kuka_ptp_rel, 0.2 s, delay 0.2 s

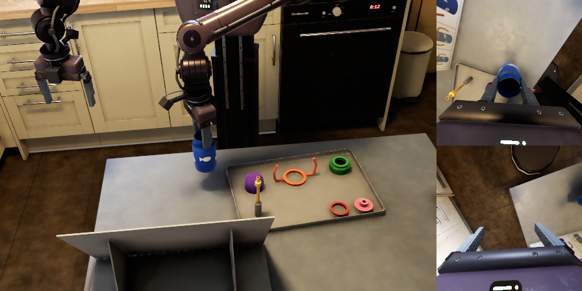R joints -43 137 38 91 -73 32 128, 521 -332 282, 0 0 -100, 0 100 0, 110. L joints 108 8 -116 83 -69 21 110, 507 9 176, -1 1 -100, -82 -57 0, 47. Torso joints 780. Base. Camera 1483 273 974, -75 -17 -63, -18 98 -5

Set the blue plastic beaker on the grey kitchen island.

R: PTP_REL {A1 0.03, A2 -0.05, A3 -0.01, A4 0.04, A5 0.00, A6 -0.02, A7 -0.01}
L: PTP_REL {A1 -3.18, A2 -1.39, A3 -1.15, A4 -2.13, A5 1.65, A6 -1.95, A7 -0.25}
L: GRIP(36.7)
